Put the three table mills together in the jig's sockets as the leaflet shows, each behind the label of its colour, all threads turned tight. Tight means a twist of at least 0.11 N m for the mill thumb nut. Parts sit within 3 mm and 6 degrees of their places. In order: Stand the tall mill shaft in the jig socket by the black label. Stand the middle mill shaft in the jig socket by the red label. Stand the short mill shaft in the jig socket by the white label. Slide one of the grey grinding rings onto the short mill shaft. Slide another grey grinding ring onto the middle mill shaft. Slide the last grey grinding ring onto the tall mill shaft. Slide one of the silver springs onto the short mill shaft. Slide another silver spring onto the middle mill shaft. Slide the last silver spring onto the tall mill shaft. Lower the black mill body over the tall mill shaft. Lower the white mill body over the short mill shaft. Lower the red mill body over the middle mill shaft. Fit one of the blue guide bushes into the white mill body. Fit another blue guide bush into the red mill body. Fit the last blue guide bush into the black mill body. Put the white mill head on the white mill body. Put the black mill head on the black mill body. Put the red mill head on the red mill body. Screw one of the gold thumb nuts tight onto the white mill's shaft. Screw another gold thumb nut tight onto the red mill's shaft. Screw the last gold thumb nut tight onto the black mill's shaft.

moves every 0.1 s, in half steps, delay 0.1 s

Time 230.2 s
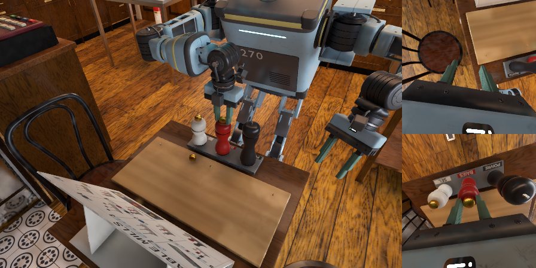C542 R511631409500600500588500453031e453583460 L573624350459587474447500585050e668579390

R500500500498392501500
R500500500500390500500
R500500500501390502500
R500500500501398502500
R500500500500438500500e498494501
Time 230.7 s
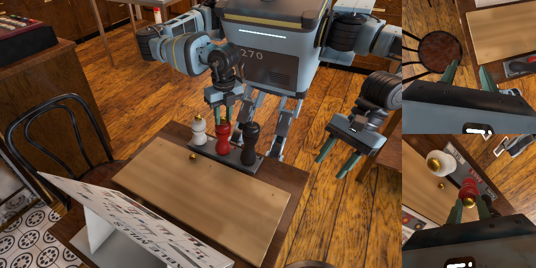C542 R511631409500600500586500552031e453582460 L573624350459587474447500585050e668579390

R500500500499478498500
hold
R500500500500500500478
hold
hold
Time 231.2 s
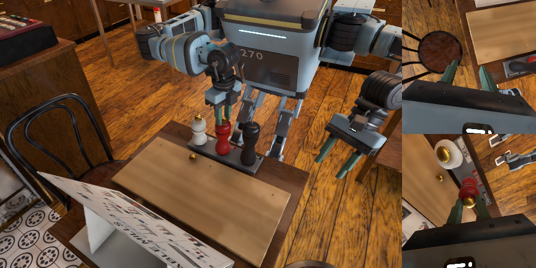C542 R511631409500600500574500567025e453582460 L573624350459587474447500585050e668579390

hold
R500500500500508500500
R500500500500546500500
R500500500500588500500
R500500500500606500500
